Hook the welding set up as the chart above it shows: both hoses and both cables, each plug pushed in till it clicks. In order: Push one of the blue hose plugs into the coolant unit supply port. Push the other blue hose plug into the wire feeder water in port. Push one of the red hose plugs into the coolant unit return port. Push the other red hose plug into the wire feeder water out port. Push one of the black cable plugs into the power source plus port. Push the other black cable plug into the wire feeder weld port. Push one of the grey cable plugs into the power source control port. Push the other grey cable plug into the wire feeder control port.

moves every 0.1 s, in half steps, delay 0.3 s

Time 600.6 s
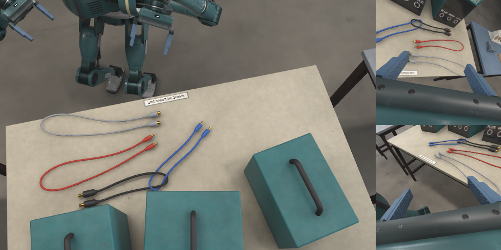C569 R354761454576545453451492413110e275802482 L458747419473555421407463506110e515776481

hold
R500496500 L500496500
R500482500e500482500 L500482500e500482500
R500466500e500466500 L500466500e500466500
R500452500e499452497 L500452500e500452500
R500448500e498448493 L500448500e502448501
R500452500e500452496 L500452500e502450501
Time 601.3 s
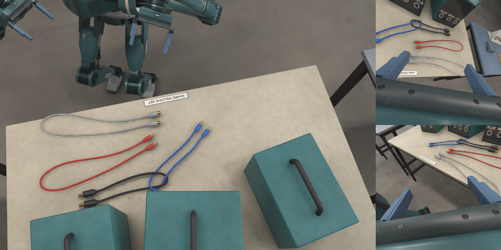C569 R354757454576545453451492413110e275798482 L458743419473555421407463506110e515772481

R500460500e500460500 L500460500e500458500
R500462500e501462503 L500462500e500462500
R500458500e499458502 L500458500e500458500
R500462500e500462504 L500462500e498464499
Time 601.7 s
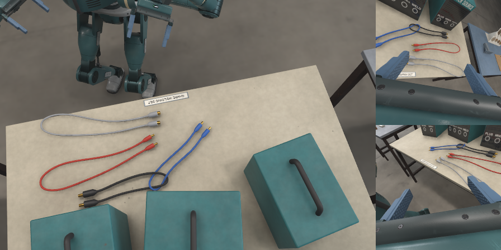C569 R354749454576545453451492413110e275790481 L458734419473555421407463506110e515763482

R500476500e501476509 L500476500e499478497
hold
hold
hold
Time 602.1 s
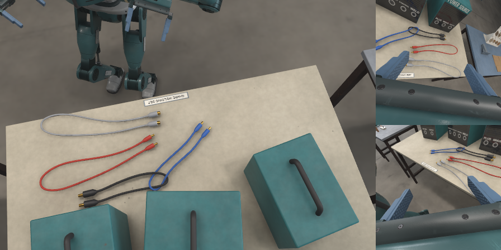C569 R354740454576545453451492413110e275781482 L458725419473555421407463506110e515754481

hold
hold
B502501502
B509505509
B520510519
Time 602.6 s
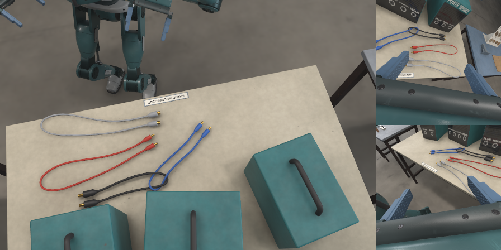C569 R354740454576545453451492413110e275781482 L458725419473555421407463506110e515754481

B531516530
B541522540
B549527548
B554530554
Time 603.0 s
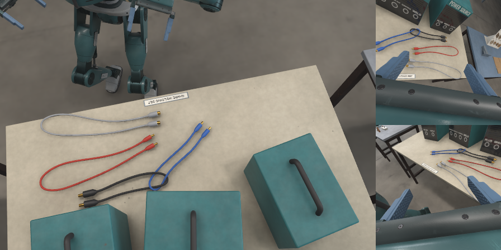C569 R357740450577545455453492412110e277781476 L462725417475555420407463504110e517754481

B557531556
B558532558
B556531556
B553530554
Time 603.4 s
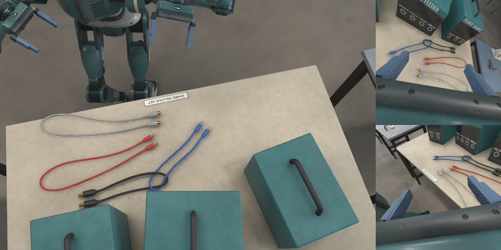C569 R374740425582545465465492407110e292781441 L482725407485555418408463491110e528754477

B549527549
B541522540
B532517532
B521511521
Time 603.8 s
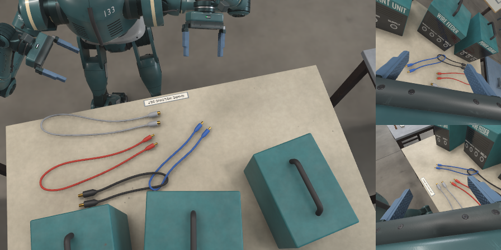C569 R403740395587545481483492402110e321781392 L513725397501555417411463475110e546754475

B510505510
hold
hold
hold
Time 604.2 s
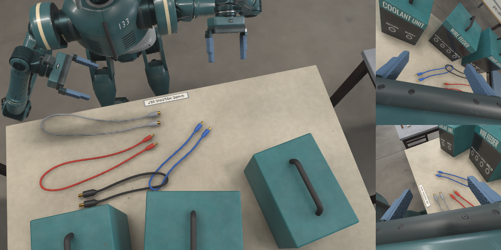C569 R417740384588546488491492401110e333781378 L526726395507555417413463468110e552754475

hold
hold
hold
hold
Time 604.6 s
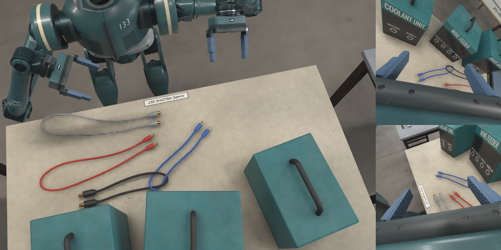C569 R417740384588545488491492401110e333781378 L526725395507555417413463467110e552754475

hold
Le502508490
Le502510479
hold
L502500501e500510477
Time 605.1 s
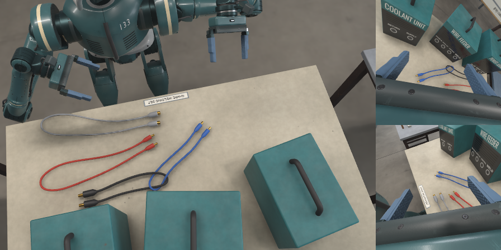C569 R417740384588545488491492401110e333781378 L526725395508555417413463467110e552754475

Le501514475
Le500512472
Le500512472
R500502500500500500460 L498500499500500500460e499516463
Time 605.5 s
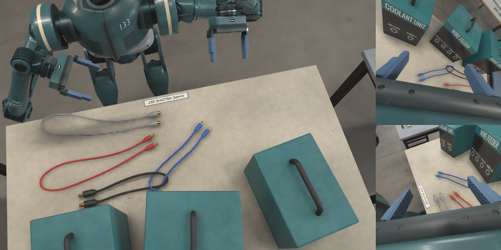C569 R417740384588545488491492401110e333781377 L527725395507555417413463467110e552756471

R500518483501498503460 L486514482501502498460e498510467
R498538461502494505460 L472528457504506495460e501500481
R496556443503492508460 L456540436505510493460
R497566435503492510460 L451546427505510493460e505470504
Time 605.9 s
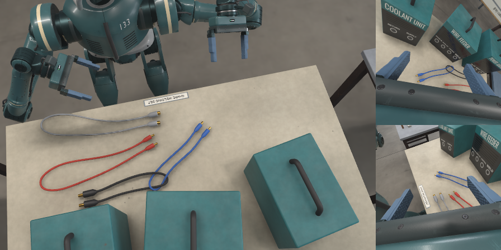C569 R417740384588545488491492401104e333781378 L526725395507555417413463468102e552759465

R497572430503490510460 L446550423505512491460e502490462
R497574426503490510460 L442552418504514491460e492512420
R497576424503490510467 L436554415504514491464
R497574426500490511500 L438558421505514491500
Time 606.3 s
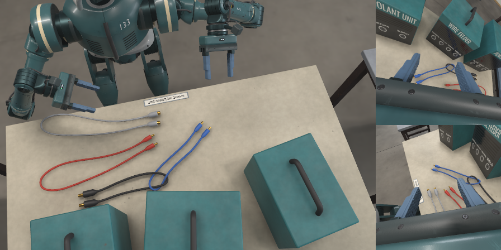C569 R417752372586551495497494400068e332788383 L517734382505558419409469472066e553756463

R497574426500490511500 L437560424505514491500
R497574426502492511500 L438564427504514491500
R495574423502492511500 L435568430504514491500
R497572426500490511500 L436570437505514491500
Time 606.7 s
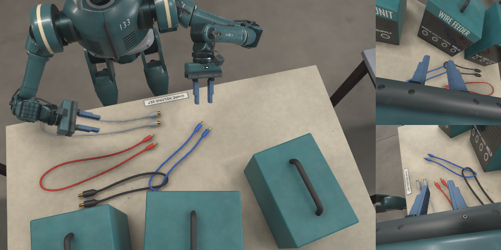C569 R416768356583556503506496400032e332793387 L504746364501561421405476480030e550761444

R496572428500490511500 L434574442505514491500
R495574425500492511500e531492480 L434578444504514491500
R495574425500492511500 L431582450503514493500
R497574426500490511500 L431584456503514493500
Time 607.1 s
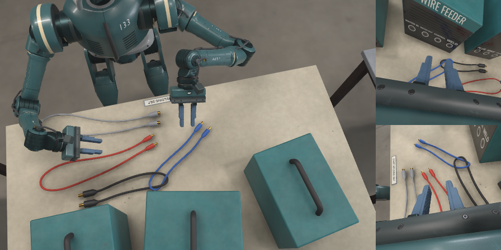C569 R416783341578562510514498401030e335793385 L491760350498564423402484489026e542768430

R501572432498492510500 L433586463505514491500
R503574441499494508500 L433588468505514491500
R509568461498496506500 L432588470504514491500
R512558479499498504500 L432588470503514493500e453540478
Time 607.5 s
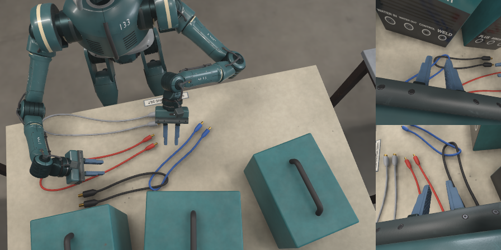C569 R415798325572568516521500402030e342790380 L476777340495567426400490499026e534775421

R511538494 L437586469503514493500e454538480
R505516498 L445586470503512493500e456534485
L460576472502508494500
L475564475501504498500
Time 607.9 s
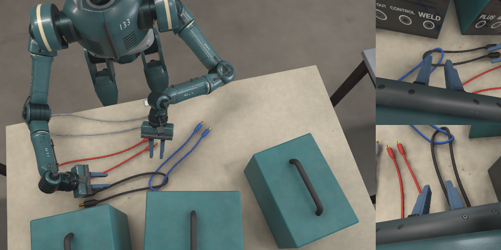C569 R417812318569570518524501403030e349788376 L462795333492569429400497509026e525783415

R500500500499500502500 L491542484500502500500
L498520493
hold
hold
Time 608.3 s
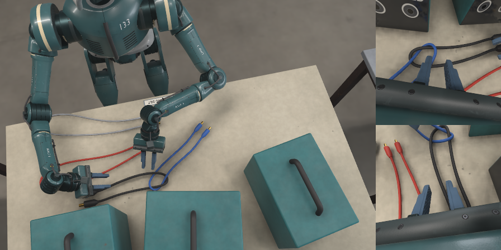C569 R418813318569570517524500403030e350788376 L454810328490571430401500514026e517788413

R519514505501494498500 L500514483500492500500
R537528510501488498500 L502530467500484500500
R544536513500486500500 L500538461501484503500
R537534510498488499500 L502536467499486502500
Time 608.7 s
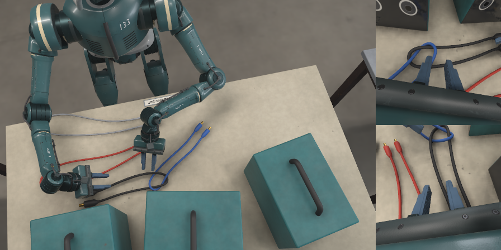C569 R418813318568571517524500403030e350788376 L454812327491571430401500514026e516789413

R527534508500492500500 L501534475
R517534506 L499534485500496500500
R511532504 L500530489
R509528504 L500526494
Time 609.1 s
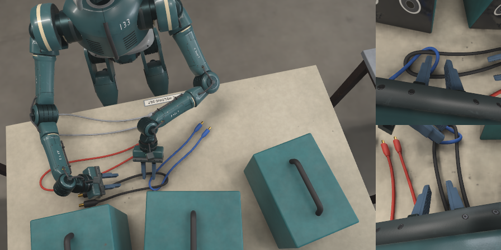C569 R426820320567570523533500406030e356788375 L454819320498571429400499503026e510791410

R504516501 L501516496
R502506501
hold
R500502500500500500470 L500500500500500500474
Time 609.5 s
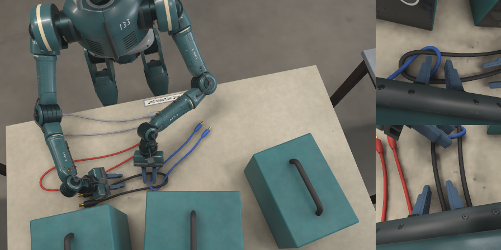C569 R429826321567570524534500406030e359789376 L454825317498571430400499502026e508793410

hold
hold
hold
hold
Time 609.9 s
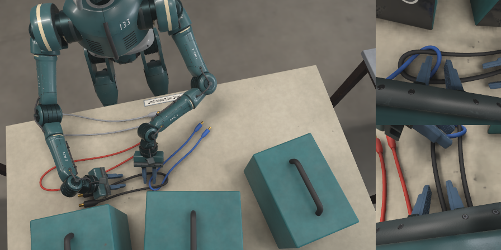C569 R429826321567570524534500406026e359789376 L454826317498571429400499502020e508793410

hold
hold
hold
L503470503490504503500
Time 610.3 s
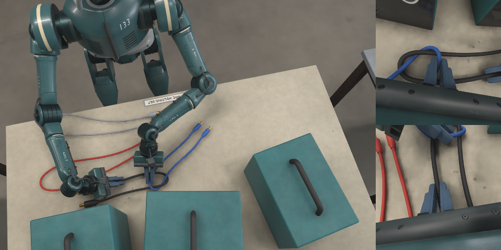C569 R429826321567570524534500406008e359789376 L454826317498571430400500502008e508793410

L505440508483508506500
L509420510479508511500
L510414508479508511500
L510410506477510508500
L509408505477510508500e533486515
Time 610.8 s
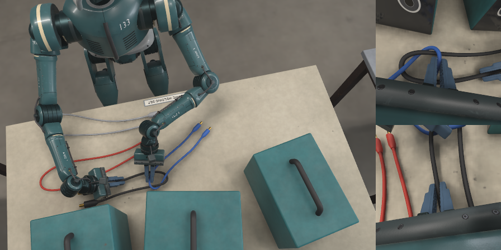C569 R429826321567570524534500406008e359789376 L454820318495566425400498505008e511792412

L509408505479510509500e527486513
L509408505482510508500
L509408504482508508500
L507410503484508509500
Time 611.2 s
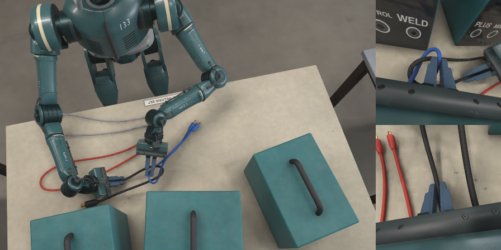C569 R429826321567570525534500406008e359790376 L456802320485553417401492512008e519790415

L509408504484506507500
L512408502487504506500
R494506500499500504500 L514406503487504506500
L516404502488502504500e512470492
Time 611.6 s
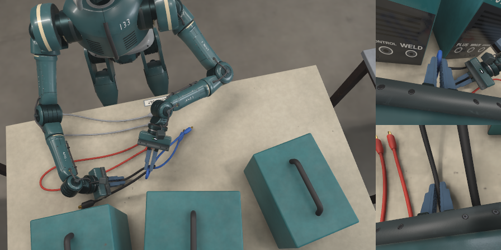C569 R429826321568569524534500406008e359789376 L457784321477541412403487520007e524785417

L515406501490500503500
L513410499493500502500
L515410499495500502500
R498504499 L515414501495498502500
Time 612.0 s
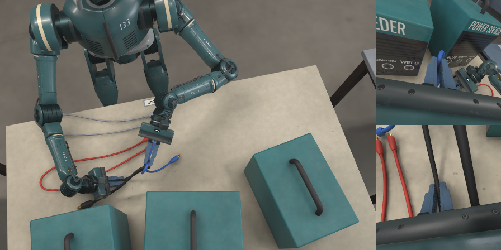C569 R429826321568569524534499406008e359790376 L460766321472534410404485524007e527779415

L513414501495498502500
L511414500
L513414501497500503500
L513416501495498502500e494464483
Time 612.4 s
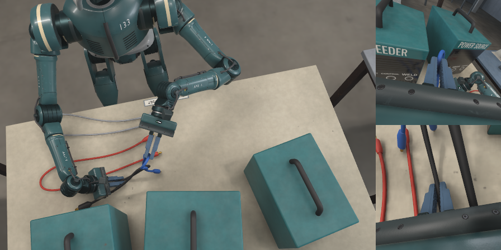C569 R429826321567570524534500406008e359790376 L462748322472530409404484524007e529771412

L513416501495498502500
L511416500
L511424500497500503500
L508438501
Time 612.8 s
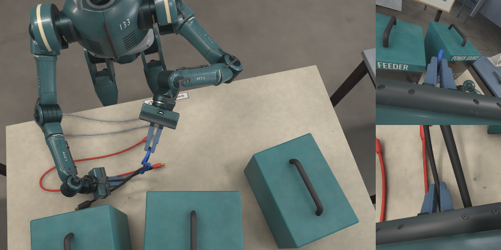C569 R429826321567570524534500406008e359790376 L465730322472527408404483524007e528762408

L504464500497500501500
hold
L501500498
L500500500
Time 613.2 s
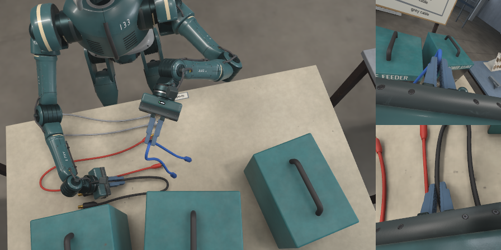C569 R429826321567570524534500406008e359790376 L467713322472524407405482524007e527752405

hold
hold
hold
hold
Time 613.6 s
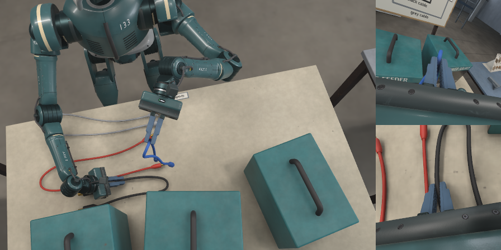C569 R429826321567570524534500406008e359790376 L467713322472524407405482524007e527752405

hold
hold
hold
hold
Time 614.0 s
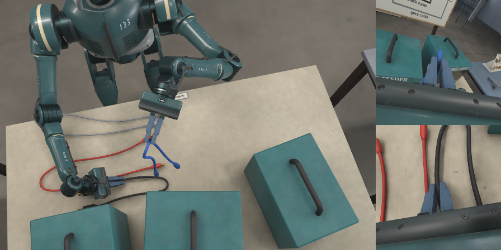C569 R429826321567570524534500406008e359790376 L467712322472524407405482524007e527752405

hold
hold
hold
hold
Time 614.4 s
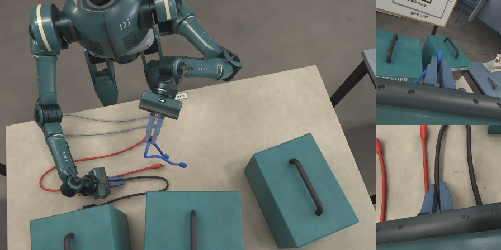C569 R429826321567570524534500406008e359790376 L467713322472524407405482524007e527752405

hold
hold
hold
hold
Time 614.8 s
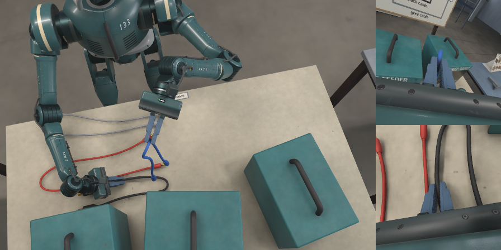C569 R429826321567570524534500406008e359790376 L467712322472524407405482524007e527752405

hold
hold
hold
hold
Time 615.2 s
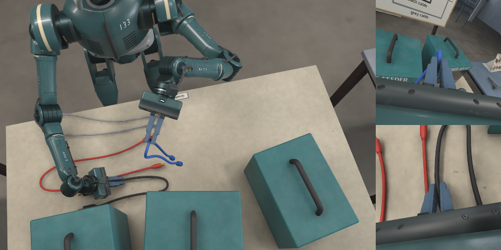C569 R429826321567570524534500406008e359790376 L467713322472524407405482524007e527752405

hold
hold
hold
hold
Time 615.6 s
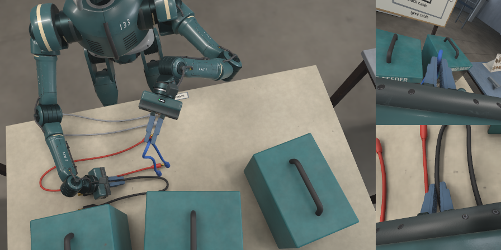C569 R429826321567570524534500406008e359790376 L467712322472524407405482524007e527752405

hold
hold
hold
hold
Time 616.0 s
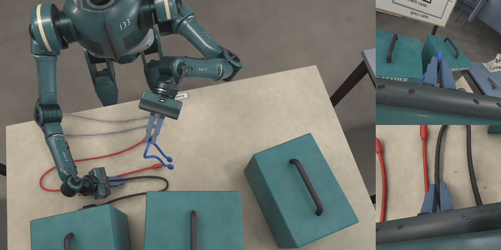C569 R429826321567570524534500406008e359790376 L467713322472524407405482524007e527752405

hold
hold
hold
hold
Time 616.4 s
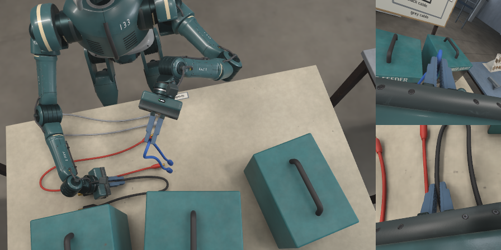C569 R429826321567570524534500406008e359790376 L467713322472524407405482524007e527752405

hold
hold
hold
hold
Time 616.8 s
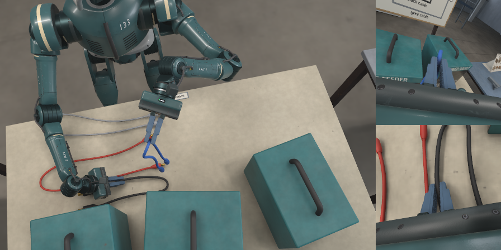C569 R429826321567570524534500406008e359790376 L467712322472524407405482524007e527752405

hold
hold
hold
hold
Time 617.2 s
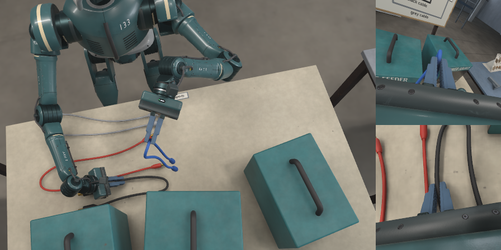C569 R429826321567570524534500406008e359790376 L467713322472524407405482524007e527752405

hold
hold
hold
hold
